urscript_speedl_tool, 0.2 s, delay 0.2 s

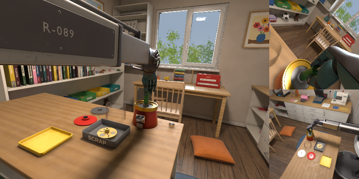R 71 196 742, 1 100 1, 17 -1 99, 23, tips 15 28 122, 21 65 123, 4 67 123, -12 60 120, -28 62 108. Base. Camera 380, 1 24 97, 100 -4 0

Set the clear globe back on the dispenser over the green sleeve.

speedl(in_tool([-0.004, 0.000, -0.077, 0.00, 0.00, 0.00]), a=5)
rq_move(133)
set_thumb([0.000, -0.018, 0.000])
set_index([0.000, 0.021, -0.003])
set_middle([0.000, 0.020, -0.005])
set_ring([0.000, 0.043, 0.000])
set_little([0.005, 0.024, -0.005])
set_base([0.000, 0.000, 0.00])
